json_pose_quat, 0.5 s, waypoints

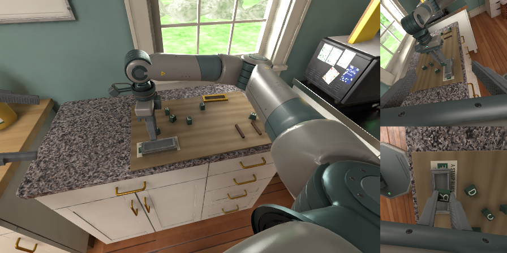R 560 -165 93, 0 -1 -100, 88 -48 0, 25. L 527 102 299, -3 -89 -46, -92 21 -34, 128. Base. Camera 125 -43 552, 60 -39 -70, -54 -84 0
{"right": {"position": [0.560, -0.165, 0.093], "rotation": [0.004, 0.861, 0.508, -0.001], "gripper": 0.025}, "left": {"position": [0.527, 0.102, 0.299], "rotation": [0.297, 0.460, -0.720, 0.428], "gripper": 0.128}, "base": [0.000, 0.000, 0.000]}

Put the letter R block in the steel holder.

{"right": {"position": [0.558, -0.142, 0.089], "rotation": [0.000, 0.817, 0.577, -0.001], "gripper": 0.000}}
